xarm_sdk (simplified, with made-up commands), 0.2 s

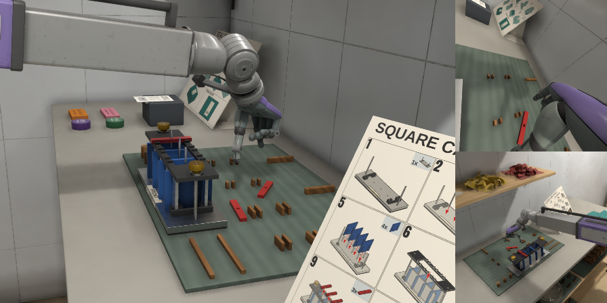R 842 70 902, -2 -1 -100, 84 55 -3, 62, tips 15 -8 122, 16 102 119, 7 36 86, -9 32 78, -18 32 70. Base. Camera 343 -800 1229, 43 84 -32, 90 -44 4
arm.set_servo_cartesian([841.5, 70.4, 902.1, -178.6, 0.0, 123.3])
arm.set_gripper_position(566)
arm.move_thumb(15.1, -8.2, 122.1)
arm.move_index(15.9, 101.6, 119.1)
arm.move_middle(6.6, 36.0, 86.2)
arm.move_ring(-8.8, 31.6, 78.0)
arm.move_little(-18.1, 32.4, 69.9)
base.move(0.0, 0.0, 0.0)

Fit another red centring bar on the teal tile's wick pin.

arm.set_servo_cartesian([870.2, 56.1, 875.7, -178.5, -0.1, 130.8])
arm.move_thumb(15.2, -8.2, 122.1)
arm.move_index(15.9, 101.7, 119.0)
arm.move_middle(6.6, 36.1, 86.0)
arm.move_ring(-8.7, 31.5, 77.0)
arm.move_little(-17.8, 32.6, 70.2)
base.move(-0.3, 0.0, 0.0)
